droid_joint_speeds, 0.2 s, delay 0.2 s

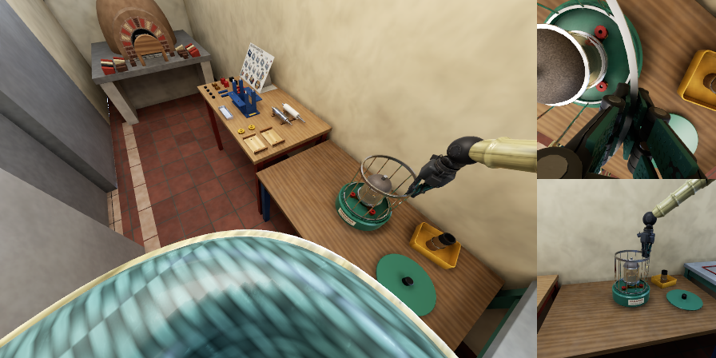R joints 117 23 38 92 -57 -50 44, 810 -130 1007, 0 5 -100, 2 -100 -5, 6. Torso joints 780. Base. Camera 106 49 1621, 46 40 -79, 66 -75 0

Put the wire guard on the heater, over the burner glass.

[0.00, 0.00, 0.00, 0.00, 0.00, 0.00, 0.00, 0.71, 0.000, 0.000, 0.000, 0.00]
